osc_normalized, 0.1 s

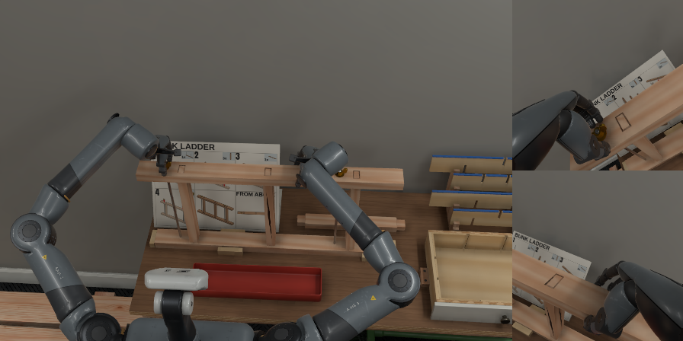R 639 -222 352, 0 35 -94, 100 -1 -1, 32, tips 17 15 124, 27 81 125, 6 45 64, -14 43 57. L 642 164 372, 1 0 -100, -100 -5 -1, 35, tips 17 -21 124, 26 -72 125, 6 -72 125, -13 -40 67. Base. Camera -588 -267 1692, 68 9 -73, 8 -100 -5

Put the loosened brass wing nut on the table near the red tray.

[0.000, 0.000, 0.000, 0.000, 0.000, 0.000, 0.66, 0.000, 0.000, 0.000, 0.000, 0.000, 0.000, 0.000, 0.000, 0.000, 0.000, 0.000, 0.000, 0.000, 0.000, 0.000, 0.000, 0.000, 0.000, 0.27, 0.000, 0.000, 0.000, 0.000, 0.000, 0.000, 0.000, 0.000, 0.000, 0.000, 0.000, 0.000, 0.000, 0.000, 0.000]
